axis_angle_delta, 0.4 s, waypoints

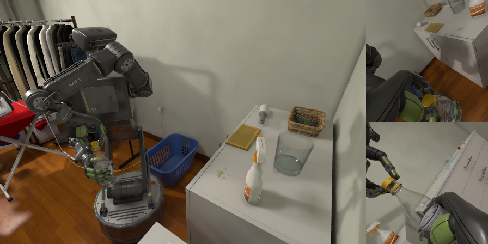R 423 61 44, 33 94 10, 94 -34 9, 24, tips 15 27 123, 20 70 124, 4 62 124, -12 64 121, -28 70 109. L 425 38 165, 0 0 -100, 50 -87 0, 21, tips 14 -28 124, 27 -62 125, 5 -65 125, -10 -43 56, -22 -42 51. Camera 1033 276 562, -86 13 -49, 17 99 -3

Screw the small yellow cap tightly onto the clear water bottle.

right position: 0.0 0.0 0.2; rotation: -0.83 -0.52 -0.23 0.4; gripper: 0.9; thumb: 0.2 3.1 -1.0; index: 0.1 -1.6 -0.3; middle: 0.0 -0.6 -0.2; ring: 0.0 -0.2 -0.1; little: 0.2 -0.5 -0.1
left position: 0.1 -0.2 -0.1; rotation: 0.99 0.14 0.04 0.2; gripper: 0.6; thumb: 0.8 -4.0 -1.9; index: -0.6 2.1 -0.9; middle: 0.0 2.2 -1.0; ring: 0.0 0.0 0.0; little: 0.0 0.0 0.0
